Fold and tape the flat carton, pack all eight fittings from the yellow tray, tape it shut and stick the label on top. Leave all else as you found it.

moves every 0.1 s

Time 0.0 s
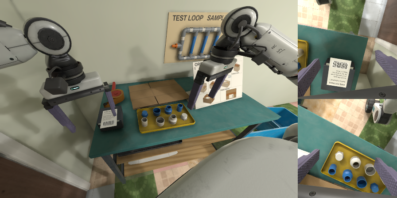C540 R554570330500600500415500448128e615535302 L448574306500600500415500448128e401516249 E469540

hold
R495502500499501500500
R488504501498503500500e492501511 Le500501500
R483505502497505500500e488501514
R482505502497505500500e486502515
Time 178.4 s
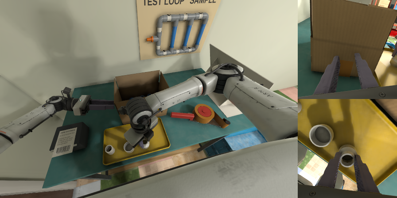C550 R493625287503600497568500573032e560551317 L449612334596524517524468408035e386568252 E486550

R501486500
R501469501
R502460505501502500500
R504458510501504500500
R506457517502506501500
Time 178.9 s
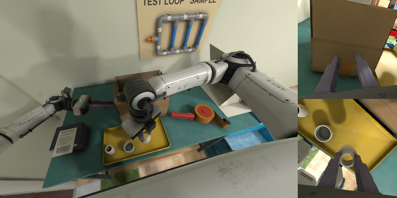C550 R494607290503600498571500570032e562543318 L449612334596524517524468408035e386568252 E486550

R509456524503508502500
R510456528504510503500
R510457530504510503500
R510458532504511501500
R510460535504511500500
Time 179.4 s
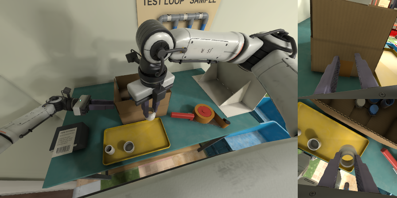C550 R500583306498600505583499555032e573530317 L449612334596524517524468408035e386568252 E486550

R508465539504512498500e505471496
R507470544503513496500e500465495
R504478547502513493500e489466496
R502488549502513491500e479470497
R501503548501512490500e473480499
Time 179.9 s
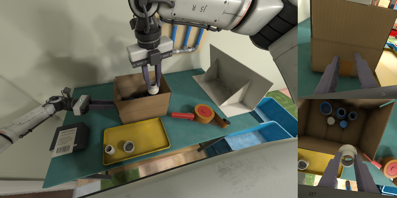C550 R502571331512599507593486533032e570513315 L449612334596524517524468408035e386568252 E486550

R501518542500510491500
R501536525500506494500
R501550508500503497500
R501555500499501499500
R500554497498500499500
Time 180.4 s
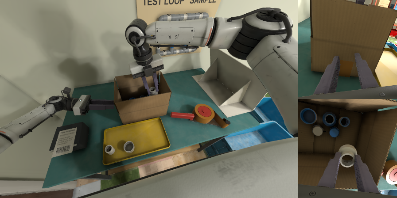C550 R503593340521598503594479526032e561520318 L449612334596524517524468408035e386568252 E486550

R500554497498500500500
R501553497499500500500
R501547497499500500500
R500540497499500500500
R500531499
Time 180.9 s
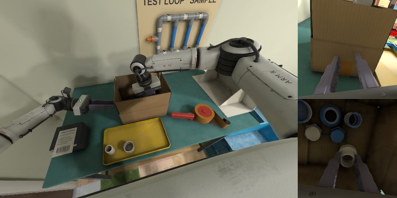C550 R503619338522598500594479526032e559534319 L449612334596524517524468408035e386568252 E486550

R500522500
R500511500
hold
R500501500
hold
R500501500500500500511
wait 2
